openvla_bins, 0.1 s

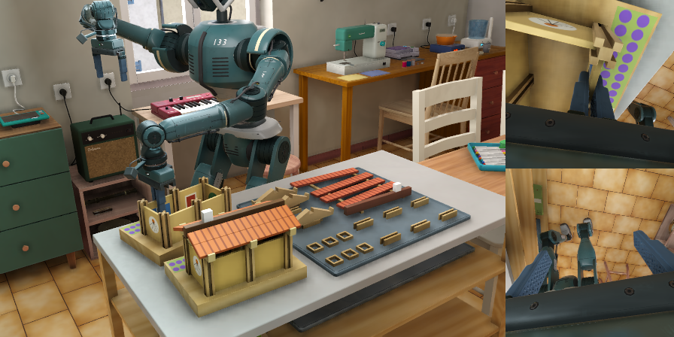R -469 -309 1759, 4 93 38, -81 -19 55, 110. L -250 105 1424, 5 92 38, -68 -25 69, 5. Base. Camera 718, -4 -92 -38

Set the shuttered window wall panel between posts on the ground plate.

128 128 128 128 128 128 255 128 129 128 128 128 128 37 128 128 128
